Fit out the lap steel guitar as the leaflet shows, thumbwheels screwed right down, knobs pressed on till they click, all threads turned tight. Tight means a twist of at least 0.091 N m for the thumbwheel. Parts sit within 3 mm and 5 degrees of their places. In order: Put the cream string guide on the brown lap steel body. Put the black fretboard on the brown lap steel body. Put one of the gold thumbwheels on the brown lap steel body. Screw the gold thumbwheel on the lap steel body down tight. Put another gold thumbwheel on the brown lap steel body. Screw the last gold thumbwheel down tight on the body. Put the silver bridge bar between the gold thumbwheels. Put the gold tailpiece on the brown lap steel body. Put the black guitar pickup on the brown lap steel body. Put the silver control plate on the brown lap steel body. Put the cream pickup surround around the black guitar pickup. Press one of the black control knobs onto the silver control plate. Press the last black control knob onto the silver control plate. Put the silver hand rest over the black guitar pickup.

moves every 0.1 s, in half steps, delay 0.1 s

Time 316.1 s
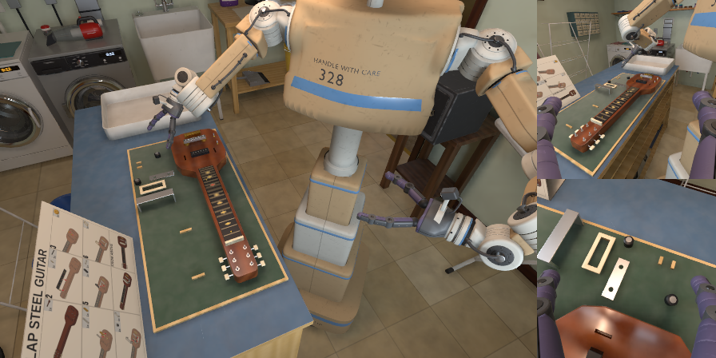C546 R395678478450574455433500574126t500425646i500574647e445621452 L559630361420507559560500580126t500575646i500426647e647609365

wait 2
R501496504
R497496508503498500500
R494494514506498500500
R489494518507496502500
R487494521510494502500
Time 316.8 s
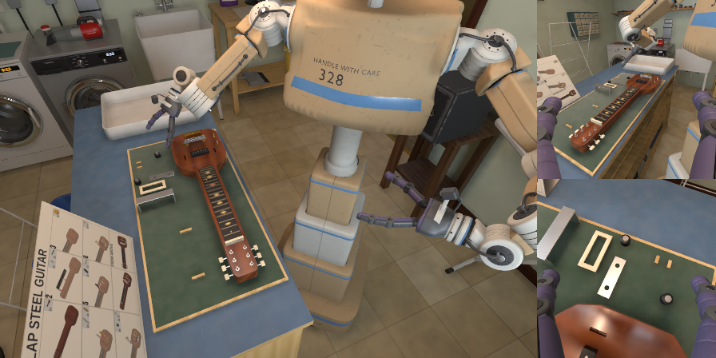C546 R393678480451576457432497573126t500425646i500574647e446623454 L559630361420507559560500580126t500575646i500426647e647609365

R482492522513494502500e517528512
R481492523514492500500e521532513
R479494522516490499500e520534522
R480496519517488498500e520534528
R481500515519486496500e523536531
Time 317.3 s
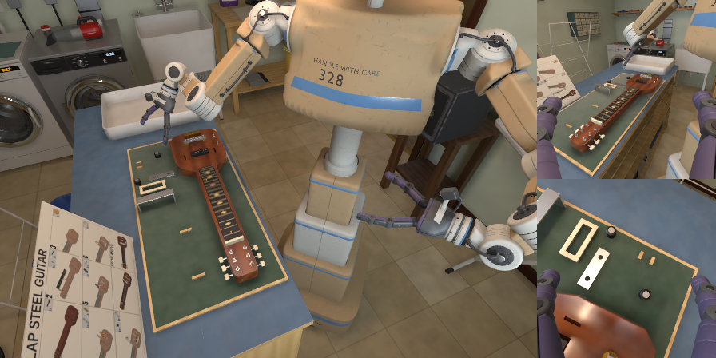C546 R387677486455582464426488566126t500425646i500574647e450631459 L559630361420507559560500580126t500575646i500426647e647609365

R484506509520486495500
R489512502520486492500
R493516498522488488500
R496518493522492485500
R498516489522498485500
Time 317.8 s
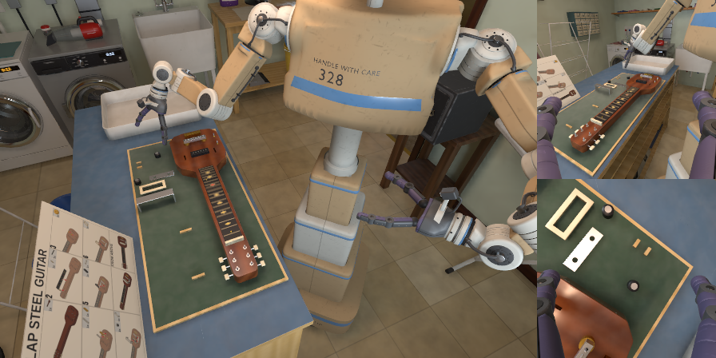C546 R384682486468592477417485554126t500425646i500574647e455640470 L559630361420507559560500580126t500575646i500426647e646609365

R499508484520506487500
R496500479519514488500
R494492470519522491500
R494484464520528495500
R496482457520532501500
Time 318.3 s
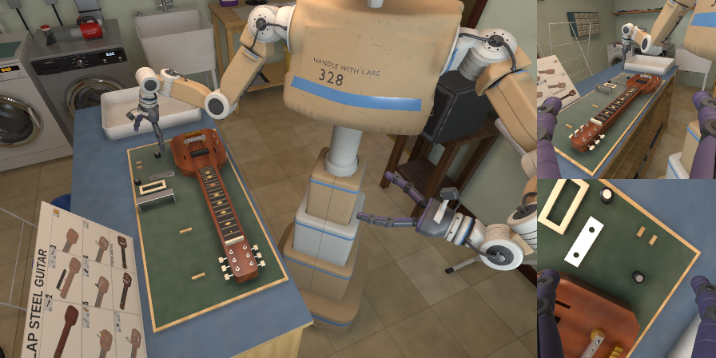C546 R383682480476597500425482563126t500425646i500574647e458643479 L559630361420507559560500580126t500575646i500426647e646609365

R502488452518534505500
R513496450518536508500
R520502448519532512500
R524504450521524516500
R517496454525506521500
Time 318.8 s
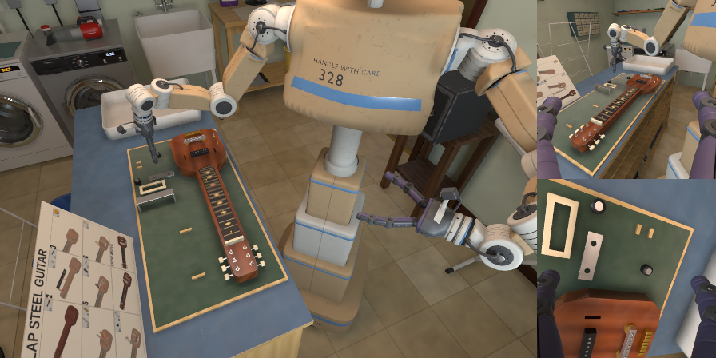C546 R386682467471592526448463577126t500425646i500574647e458643484 L559630361420507559560499580126t500575646i500426647e647609365

R507480455532480522500
R494462456542450521500
R485448454555424517500e454462530
R482442457572404512500e446450534
R487446466588396506500e445440532
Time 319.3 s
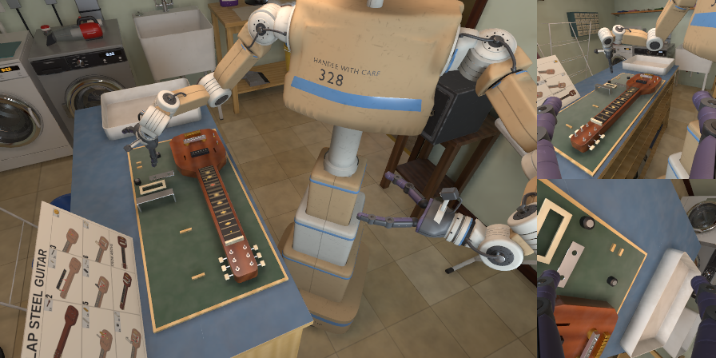C546 R383672455437568538434428519126t500425646i500574647e448635492 L559630361420507559560499580126t500575646i500426647e647609365

R496460479598400499500e447436531
R506474495608404495500e451432529
R512490516611414493500e457432527
R513502537618420491500e461426526
R508516553625420482500e464420523
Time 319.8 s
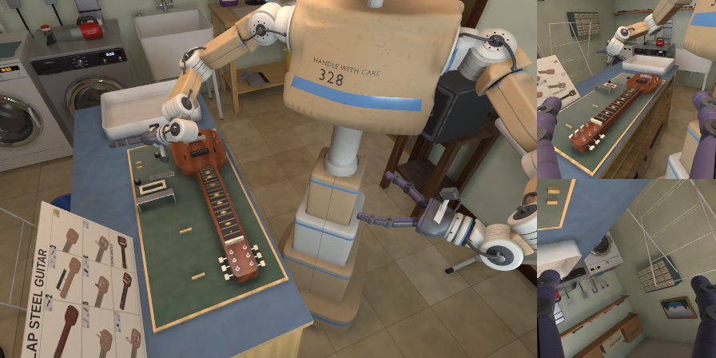C546 R383666455410537523465472410126t500425646i500574647e436616501 L559630361420507559560500580126t500575646i500426647e647609365

R497532544623420465500e468420516
R487540509588434451500e479440506
R485542478550454445500e487468498
R490536469523470446500
R498526474510480447500
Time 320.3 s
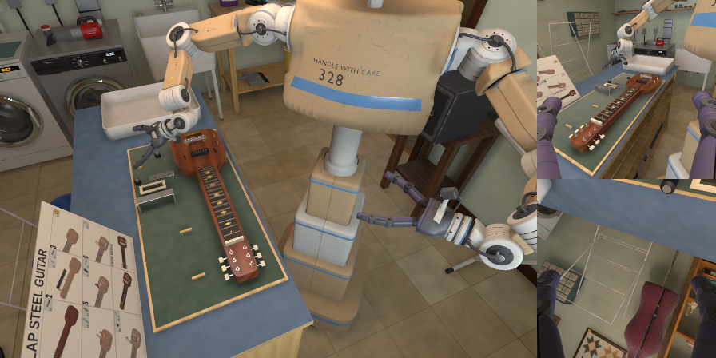C546 R380677456421561505525540412126t500425646i500574647e430601502 L559630361420507559560499580126t500575646i500426647e646609365

R506518486503486448500
R511514498502492452500
R514508509499496455500
R519506520499500458500
R522500529499504458500
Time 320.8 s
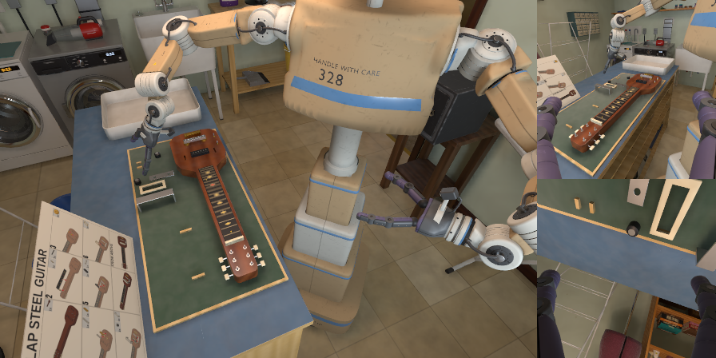C546 R384682456453588502546526415126t500425646i500574647e429595502 L559630361420507559560500580126t500575646i500426647e647609365

R523494533499508460500e496480498
R523490536498510466500e495478494
R523488533498512469500
R522484529497512473500
R522482526495512474500
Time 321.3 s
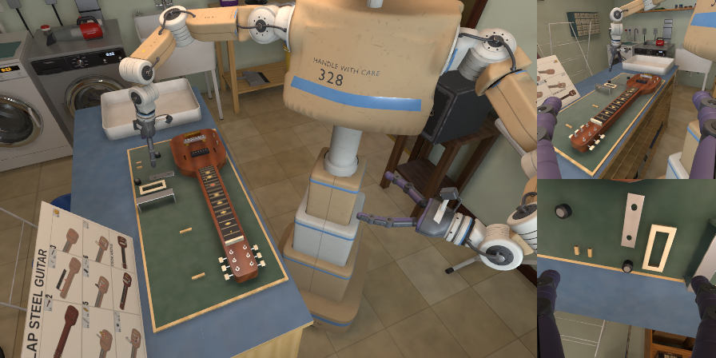C546 R389681464482598503544510411126t500425646i500574647e428589503 L559630361420507559560499580126t500575646i500426647e647609365

R520482525496512479500
R518484519496510481500
R516484515498508486500
R512486510498506489500
R511490509497504491500
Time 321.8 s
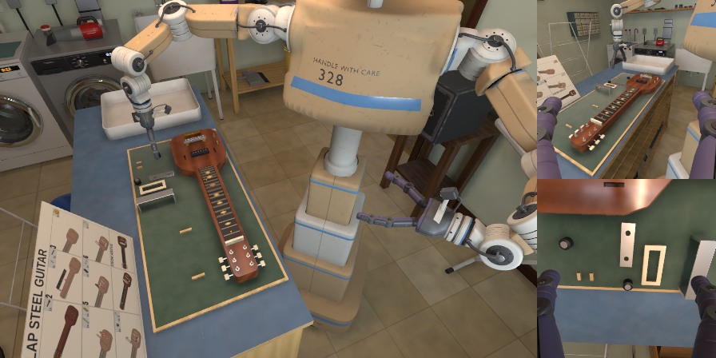C546 R393677468498600501537501407126t500425646i500574647e428586504 L559630361420507559560500580126t500575646i500426647e647609365

R508492506
hold
hold
hold
R504498502500502500500
R506500503t500505500i500495500
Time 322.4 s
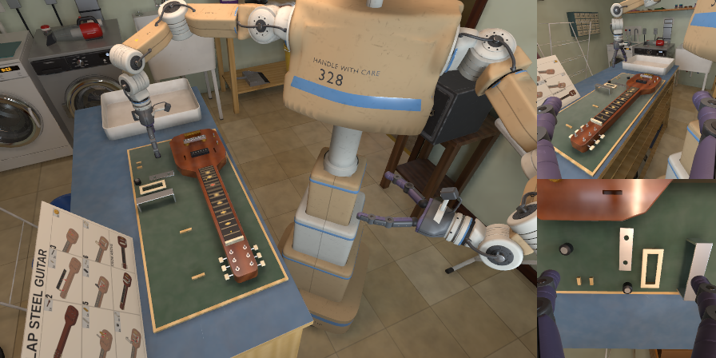C546 R394677468500600500535500407126t500425646i500574647e428586504 L559630361420507559560500580126t500575646i500426647e647609365

R506522503500500500500t500512500i500488500
R506552503i500489500
R506574503t500509499i500490499
R504580504t500507499i500489499
R504578502t500506500i500489500e505558473
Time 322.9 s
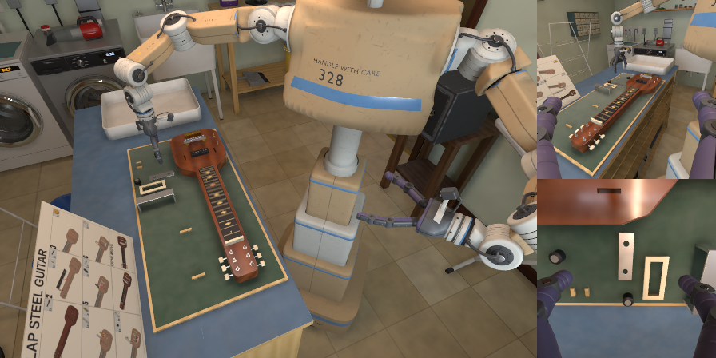C546 R394692468501600500536500407100t500440646i500557647e428596501 L559630361420507559559499580126t500575646i500426647e647609365

R504572502t500506500i500488500e507552472
R503558500t500507500i500487496
R504548502t500508500i500488493
R504526502t500508500i500486485
Rt500508499i500488488
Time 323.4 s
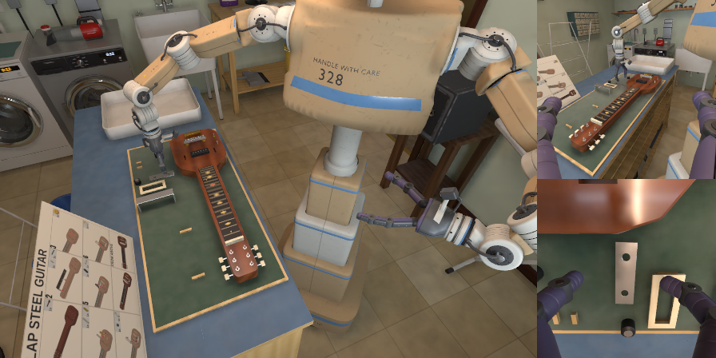C546 R395707468501600500535500407068t500451646i500537639e430607495 L559630361420507559559499580126t500575646i500426647e647608365

Rt500508495i500490492
Rt500508491i500497497
Rt500510488i500498499
Rt500511489
Rt500509493i500499500
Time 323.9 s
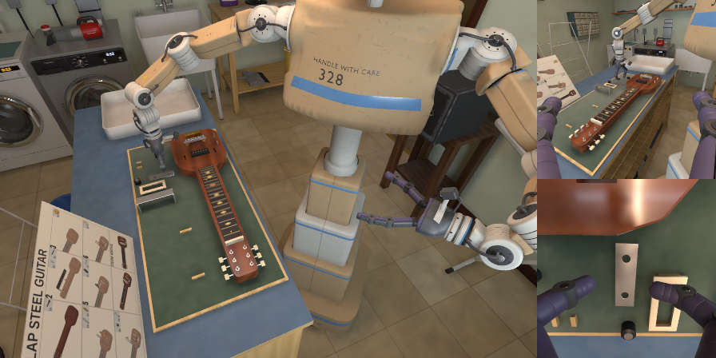C546 R394707468500600500535500407044t500467633i500528631e430607495 L559630361420507559560499580126t500575646i500426647e646608365

Rt500505502i500491497
Rt500493506i500499500
Rt500498500
Rt500502495
R501510501
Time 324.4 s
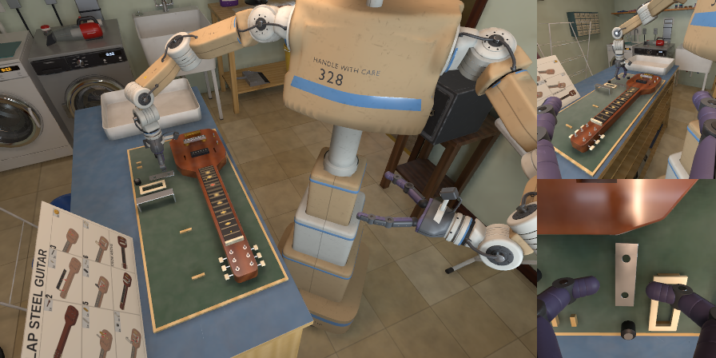C546 R394707468500600500535500407040t500469632i500526630e430607495 L559630361420507559560500580126t500575646i500426647e646608365

R500530500
R500530500t500502500
R501514501t500501500
R504512502
R504526502
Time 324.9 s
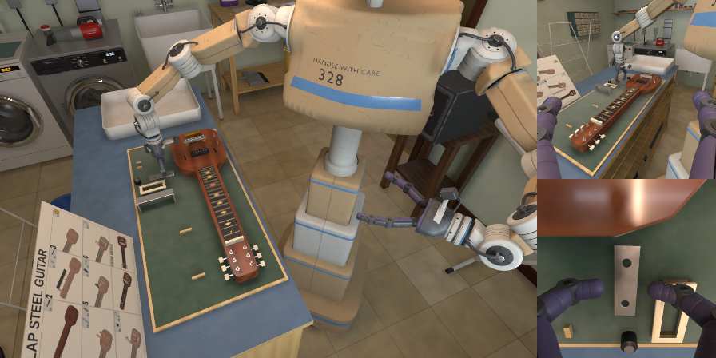C546 R394714468500600500536500407037t500472630i500526631e432612491 L559630361420507559560500580126t500575646i500426647e646608365

R501532501
R503526500
R504516502
hold
hold
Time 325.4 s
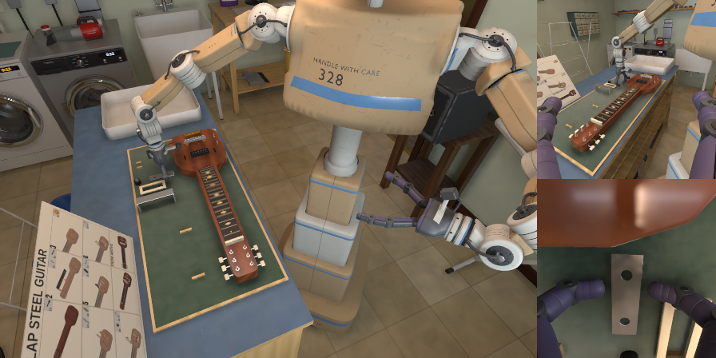C546 R394720468500600500536500407037t500472630i500526631e434617485 L559630361420507559560500580126t500575646i500426647e646609365

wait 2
Rt500501500i500499500
R503498500t500505500i500495500
hold
Rt500504500i500495500
R504494502t500503500i500495500
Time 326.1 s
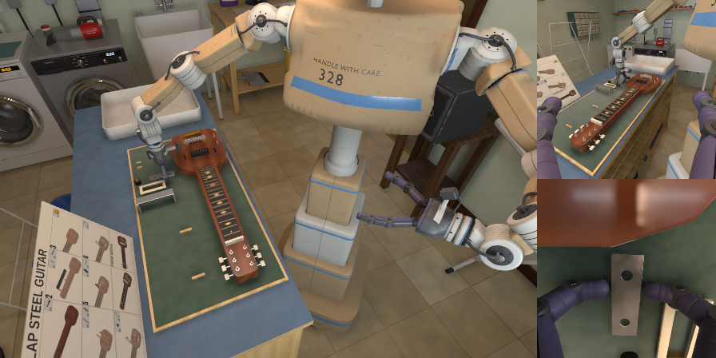C546 R394720468500600500536500407028t500477630i500522631e434617484 L559630361420507559560500580126t500575646i500426647e646608365

Ri500495500
Rt500502500i500495500
Rt500503500i500495500
Rt500499500i500499500
Rt500501498i500497498
Rt500503497i500494496
